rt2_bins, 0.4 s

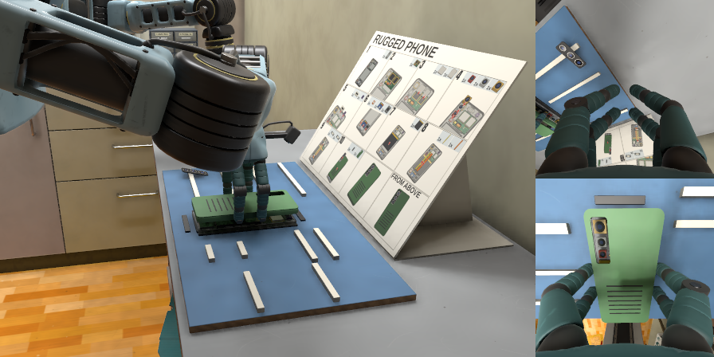R 417 -3 45, 0 0 -100, 2 -100 0, 76, tips 19 -46 131, 19 46 131, -19 46 131, -19 -46 131. L 446 296 115, 12 -7 -99, 50 87 -1, 12, tips 19 14 131, 19 -14 131, -19 -14 131, -19 14 131. Base. Camera 264 -749 384, 23 90 -36, 97 -24 2

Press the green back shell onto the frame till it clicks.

0 127 128 128 128 128 128 115 128 128 128 128 128 128 128 128 128 128 128 128 128 128 128 128 128 128 227 128 128 128 128 128 128 128 128 128 128 128 128 128 128 128
